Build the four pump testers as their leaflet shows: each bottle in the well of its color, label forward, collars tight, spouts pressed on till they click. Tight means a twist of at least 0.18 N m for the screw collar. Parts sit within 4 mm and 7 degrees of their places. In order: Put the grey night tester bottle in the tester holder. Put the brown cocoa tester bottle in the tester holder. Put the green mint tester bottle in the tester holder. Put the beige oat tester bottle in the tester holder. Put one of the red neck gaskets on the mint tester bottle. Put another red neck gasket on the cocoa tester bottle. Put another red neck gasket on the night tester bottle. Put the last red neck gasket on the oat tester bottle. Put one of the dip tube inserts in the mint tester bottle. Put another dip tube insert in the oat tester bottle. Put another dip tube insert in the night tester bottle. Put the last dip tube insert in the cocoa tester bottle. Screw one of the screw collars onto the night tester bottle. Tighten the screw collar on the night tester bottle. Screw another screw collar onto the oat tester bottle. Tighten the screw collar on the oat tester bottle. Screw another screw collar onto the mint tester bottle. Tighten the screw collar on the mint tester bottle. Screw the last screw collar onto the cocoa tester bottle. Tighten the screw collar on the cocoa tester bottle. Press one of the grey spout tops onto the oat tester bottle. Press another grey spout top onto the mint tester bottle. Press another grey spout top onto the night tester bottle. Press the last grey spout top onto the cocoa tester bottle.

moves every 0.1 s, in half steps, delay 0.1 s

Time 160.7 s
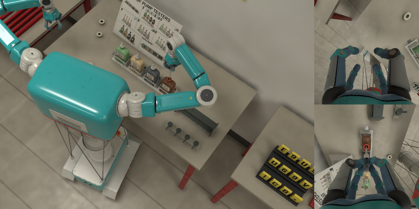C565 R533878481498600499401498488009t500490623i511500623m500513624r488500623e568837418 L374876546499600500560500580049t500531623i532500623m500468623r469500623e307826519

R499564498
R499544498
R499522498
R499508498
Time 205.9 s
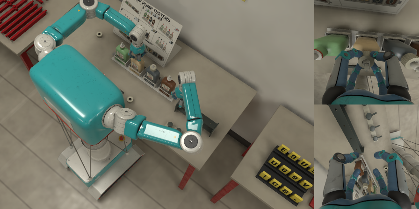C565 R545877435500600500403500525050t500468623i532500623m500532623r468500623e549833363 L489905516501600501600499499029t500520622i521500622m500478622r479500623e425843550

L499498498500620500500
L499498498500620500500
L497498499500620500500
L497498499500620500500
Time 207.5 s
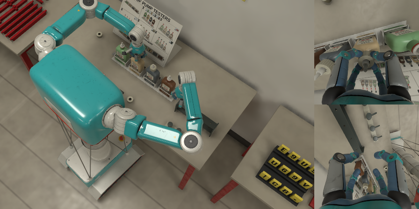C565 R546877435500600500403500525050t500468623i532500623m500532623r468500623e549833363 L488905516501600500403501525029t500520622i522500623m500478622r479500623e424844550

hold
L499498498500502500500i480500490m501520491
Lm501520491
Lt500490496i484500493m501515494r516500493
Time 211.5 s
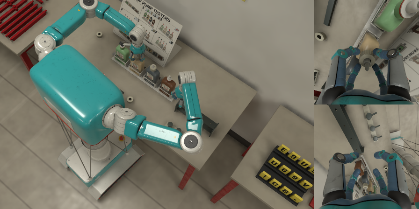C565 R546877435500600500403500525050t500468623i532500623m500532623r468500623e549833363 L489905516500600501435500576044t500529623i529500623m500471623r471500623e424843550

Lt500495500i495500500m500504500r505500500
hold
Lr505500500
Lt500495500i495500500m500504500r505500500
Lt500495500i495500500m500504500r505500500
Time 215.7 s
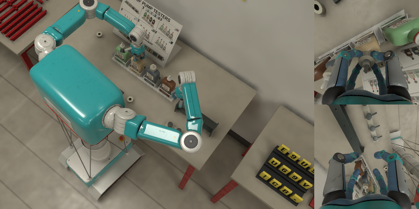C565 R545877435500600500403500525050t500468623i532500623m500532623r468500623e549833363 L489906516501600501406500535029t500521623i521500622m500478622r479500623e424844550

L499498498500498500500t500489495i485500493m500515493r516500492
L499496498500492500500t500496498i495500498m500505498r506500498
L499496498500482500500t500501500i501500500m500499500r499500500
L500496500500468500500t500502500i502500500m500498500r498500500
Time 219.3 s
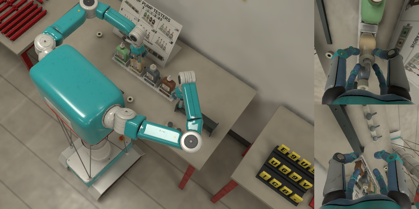C565 R546877435500600500403500525050t500468623i532500623m500532623r468500623e549833363 L489906516500600501476499597044t500529623i529500623m500471623r471500623e425843550

L499496498i496500500r506500500
Lt500495500i496500500m500504500r506500500
Lt500495500i496500500m500504500r506500500
Lt500495500i496500500m500504500r506500500
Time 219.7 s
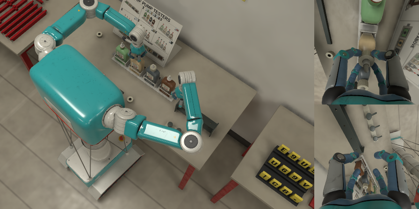C565 R546877435500600500403500525050t500468623i532500623m500532623r468500623e549833363 L489905516500600500476500597034t500523623i524500623m500475623r477500624e424843550

Lt500501500i501500500m500504500r501500499
L499498498t500495497i492500497m500507497r509500496
Lt500489495i484500493m500515494r517500492
Lt500483492i477500489m500520490r522500488
L499498498500504500500t500485493i479500490
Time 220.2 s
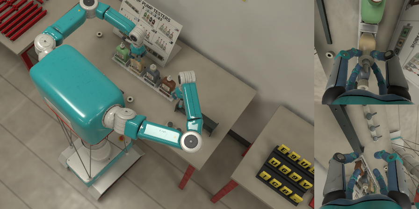C565 R546877435500600500403500525050t500468623i532500623m500532623r468500623e549833363 L489906516500600500477500597031t500522623i523500623m500477623r479500623e425843550

L499498498500526500500r521500489
L497500499500554500500
L498500501500582500500
L500498500500600500500
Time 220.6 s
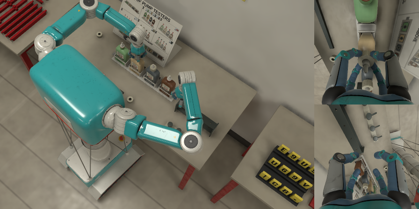C565 R546877435500600500403500525050t500468623i532500623m500532623r468500623e549833363 L489906516500600501504499600029t500521623i523500623m500478622r480500623e424843550

L499498498500608500500
L499498498500610500500
L499498498498610501500
L499498498498610501500
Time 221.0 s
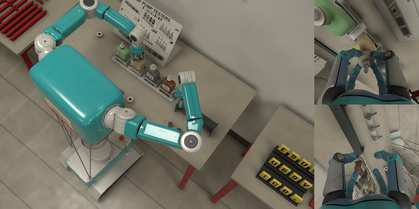C565 R546877435500600500403500525050t500468623i532500623m500532623r468500623e549833363 L489906516500600501574499567029t500521623i523500623m500478622r480500623e425844550

L499498498500610500500
L499498498500610500500
L497498499500610500500
L497498499500610500500
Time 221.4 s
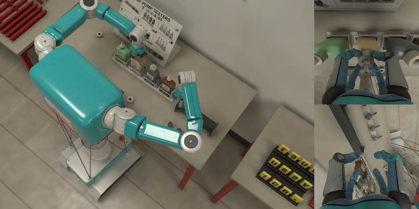C565 R546877435500600500403500525050t500468623i532500623m500532623r468500623e549833363 L489906516500600500600500492029t500521623i523500623m500478622r480500623e425844550

L499498498500610500500
L500498500500610500500
L500498500500610500500
L500498500498610501500
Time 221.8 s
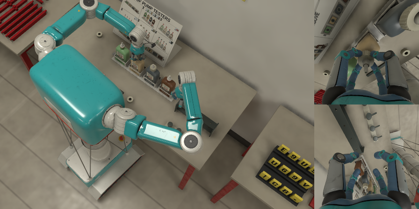C565 R545877435500600500403500525050t500468623i532500623m500532623r468500623e549833363 L489906516500600501570500429029t500521623i523500623m500478622r480500623e424844550

L499498498498610501500
L499498498500610500500
L499498498500610500500
L499498498500608500500
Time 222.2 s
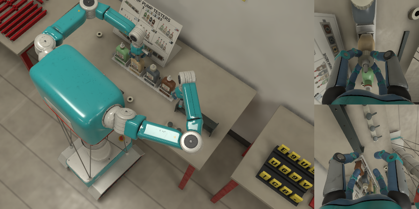C565 R545877435500600500403500525050t500468623i532500623m500532623r468500623e549833363 L489906516501600500487500401029t500521623i523500623m500478622r480500623e424844550

L499498498500594500500
L499498498500574500500i479501490m501520490r520501490
L502498499500544500500
Li477501489m501520490r518501491
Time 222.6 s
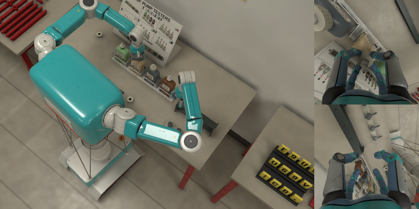C565 R545877435500600500403500525050t500468623i532500623m500532623r468500623e549833363 L488906516501600500434501425029t500520622i524500623m500477622r481500622e424844550

hold
Li478501489m501520490r519501491
Lt500490496i483501493m501516494r514501494
Lt500496499i494500498m500506498r505500498
Lt500501500i501500500m500499500r499500500
Lt500502500i502500500m500498500r498500500
Lt500503500i503500500m500497500r498500500
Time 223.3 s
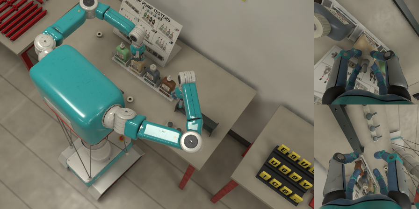C565 R545877435500600500403500525050t500468623i532500623m500532623r468500623e549833363 L489906516501600500431501428032t500522623i524500623m500476623r478500623e424844550

Lt500504500i504500500m500496500r497500500
Lt500508500i507500500m500492500r490500500
Li505500500m500495500r491500500
Lt500505500
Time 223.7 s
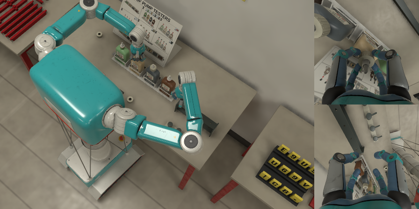C565 R546877435500600500403500525050t500468623i532500623m500532623r468500623e549833363 L489906516501600500431501428044t500528623i529500623m500471623r473500623e424844550

Lm500499500r497500500
L497494499t500501500
L497476499
L498454501500496500500
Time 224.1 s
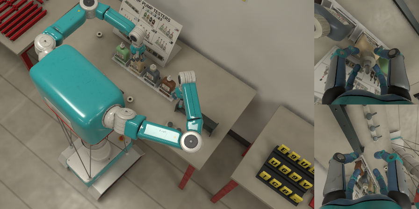C565 R546877435500600500403500525050t500468623i532500623m500532623r468500623e549833363 L489906516501600500431501428049t500531623i531500623m500469623r468500623e424843550

L488440509500482500500
L471436524500466500500
L445450552500450500500
L422470576500434500500e411476548
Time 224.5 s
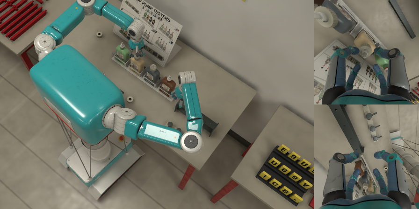C565 R546877435500600500403500525050t500468623i532500623m500532623r468500623e549833363 L485894520501600500444501417049t500531623i531500623m500469623r468500623e417836555

L410486587500422500500e396482547
L407496591500414500500e389490541
L408506588500410500500e390492531
L410516587500406500500
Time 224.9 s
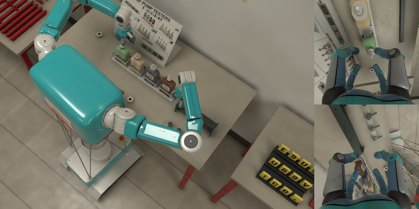C565 R545877435500600500403500525050t500468623i532500623m500532623r468500623e549833363 L468891537501600500492501400049t500531623i531500623m500469623r468500623e399834562

L413538584499402503500
L421556578500400500500
L424572575500402500500
L427578572500406500500
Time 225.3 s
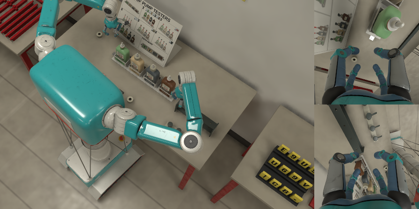C565 R545877435500600500403500525050t500468623i532500623m500532623r468500623e549833363 L450899555501600500560500420049t500531623i531500623m500469623r468500623e378836566

L428582569501410502500
L429582566501414502500
L434584562502424499500
L446582554502438499500
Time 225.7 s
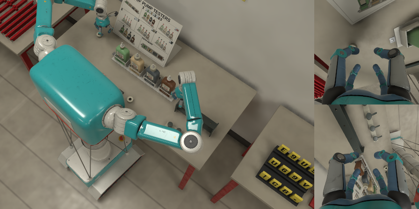C565 R546877435500600500403500525050t500468623i532500623m500532623r468500623e549833363 L433920573500600500598500482049t500531623i531500623m500469623r468500623e363844565

L465572535502456499500
L483554517502472499500e504520500
L493528505500486500500e504510500
hold
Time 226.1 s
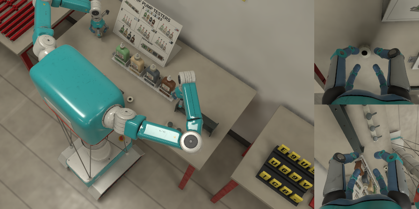C565 R545877435500600500403500525050t500468623i532500623m500532623r468500623e549833363 L427933579501600500599499511049t500531623i531500623m500469623r468500623e362849565

L499500498
hold
hold
L499496498
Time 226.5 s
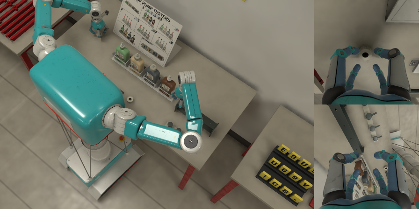C565 R546877435500600500403500525050t500468623i532500623m500532623r468500623e549833363 L427935580500600500599500512049t500531623i531500623m500469623r468500623e362849565

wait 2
L498504501
L495512504
L494518502
L498520501
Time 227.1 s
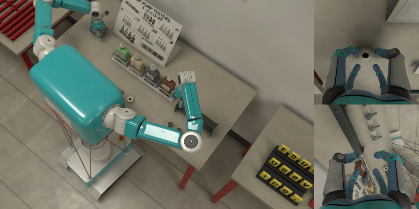C565 R546877435500600500403500525050t500468623i532500623m500532623r468500623e549833363 L426936580500600500599500512049t500531623i531500623m500469623r468500623e362850565

L499520498
L499518498
hold
hold
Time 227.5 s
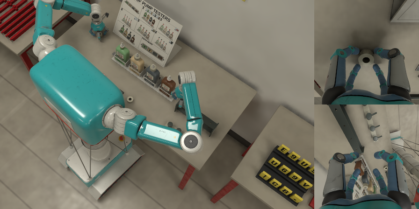C565 R546877435500600500403500525050t500468623i532500623m500532623r468500623e549833363 L426941580500600500599500512049t500531623i531500623m500469623r468500623e363853565

L498498501
hold
Lt500496500i496500500m500503500r504500500
Lt500495500i495500500m500504500r505500500
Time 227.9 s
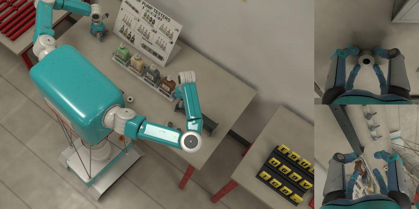C565 R545877435500600500403500525050t500468623i532500623m500532623r468500623e549833363 L426941580500600500599500512049t500531623i531500623m500469623r468500623e363853565

L499496498
Lt500495500i495500500m500504500r505500500
Lt500495500i495500500m500504500r505500500
Lt500495500i495500500m500504500r505500500
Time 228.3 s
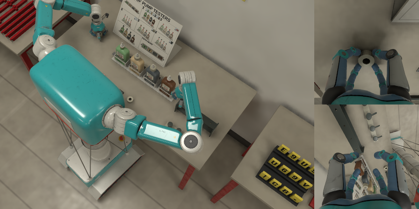C565 R546877435500600500403500525050t500468623i532500623m500532623r468500623e549833363 L426941580500600500599500512040t500526623i527500623m500473623r473500623e363853565

Lt500495500i495500500m500504500r505500500
Lt500495500i495500500m500504500r505500500
Lt500499499i498500499m500501499r502500499
Lt500495497i492500496m500507497r508500496
Lt500491495i486500493m500513494r514500493
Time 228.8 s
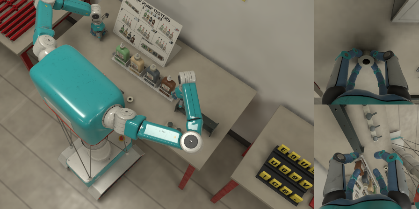C565 R546877435500600500403500525050t500468623i532500623m500532623r468500623e549833363 L426941580500600500599500512032t500521623i522500623m500476623r477500623e363853565

Lt500489495i483500492m500516493r517500492
L499496498r516500493
L499484498m500515494
L503466497501496502500
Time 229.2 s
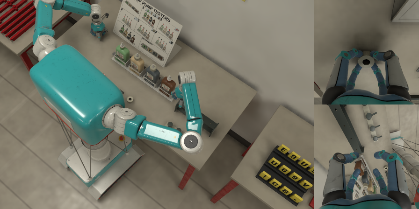C565 R546877435500600500403500525050t500468623i532500623m500532623r468500623e549833363 L426940580500600500599500512030t500520622i521500622m500477622r478500622e363852565

L512442487500482500500
L522424474500464500500
L537412457502440499500
L551408439500418500500
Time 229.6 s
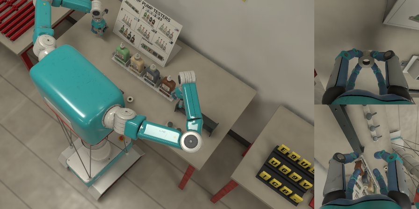C565 R545877435500600500403500525050t500468623i532500623m500532623r468500623e549833363 L429928576500600500595500531030t500520622i521500622m500477622r478500622e362848565

Re500500500 L559408432500404500500e538464504
L561414431501398502500e549464504
L559416432500396500500
L557418432500394500500
